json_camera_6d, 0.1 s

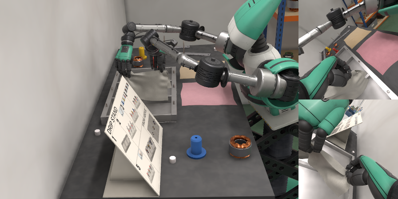R -99 -126 1741, 6 89 46, -26 46 -85, 0, tips 18 54 119, 22 62 127, 4 51 123, -12 51 122, -28 53 109. L 56 -136 1689, 7 88 46, -25 47 -85, 0, tips 17 -50 120, 21 -61 126, 4 -50 123, -13 -51 122, -28 -53 109. Base. Camera 845, -7 -88 -46
{"right": {"position": [-0.099, -0.126, 1.741], "rotation": [0.964, 0.068, -0.256, -0.258, 0.457, -0.851], "gripper": 0.000, "thumb": [0.018, 0.054, 0.119], "index": [0.022, 0.062, 0.127], "middle": [0.004, 0.051, 0.123], "ring": [-0.012, 0.051, 0.122], "little": [-0.028, 0.053, 0.109]}, "left": {"position": [0.056, -0.136, 1.689], "rotation": [0.965, 0.056, -0.256, -0.252, 0.467, -0.847], "gripper": 0.000, "thumb": [0.017, -0.050, 0.120], "index": [0.021, -0.061, 0.126], "middle": [0.004, -0.050, 0.123], "ring": [-0.013, -0.051, 0.122], "little": [-0.028, -0.053, 0.109]}, "base": [0.000, 0.000, 0.000]}

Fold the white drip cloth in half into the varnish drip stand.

{"right": {"position": [-0.099, -0.126, 1.741], "rotation": [0.964, 0.068, -0.256, -0.259, 0.457, -0.851], "gripper": 0.000, "thumb": [0.021, 0.080, 0.100], "index": [0.020, 0.032, 0.113], "middle": [0.005, 0.044, 0.119], "ring": [-0.012, 0.051, 0.122], "little": [-0.028, 0.053, 0.109]}, "left": {"position": [0.056, -0.136, 1.689], "rotation": [0.965, 0.056, -0.257, -0.253, 0.467, -0.847], "gripper": 0.000, "thumb": [0.022, -0.081, 0.099], "index": [0.020, -0.032, 0.113], "middle": [0.005, -0.043, 0.119], "ring": [-0.013, -0.052, 0.122], "little": [-0.028, -0.053, 0.109]}, "base": [0.000, 0.000, 0.000]}
